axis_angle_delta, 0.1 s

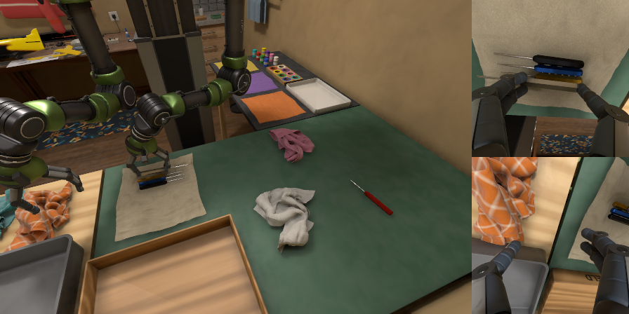R 399 -378 132, -3 8 -100, -41 91 9, 95, tips 0 -56 146, 12 55 147, -12 55 146. L 288 -146 56, 0 -1 -100, 7 -100 1, 76, tips 0 50 145, 12 -44 147, -12 -43 147. Base. Camera 857 31 600, -70 15 -70, 25 97 -4

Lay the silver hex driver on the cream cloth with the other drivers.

right position: 0.0 0.0 0.0; gripper: 9.5; thumb: 0.0 0.0 0.0; index: 0.0 0.0 0.0; middle: 0.0 0.0 0.0
left position: 0.6 -2.1 -0.7; rotation: -0.40 0.05 -0.91 1.1; gripper: 6.1; thumb: 0.0 -1.2 0.0; index: 0.0 1.0 0.0; middle: 0.0 0.9 0.0
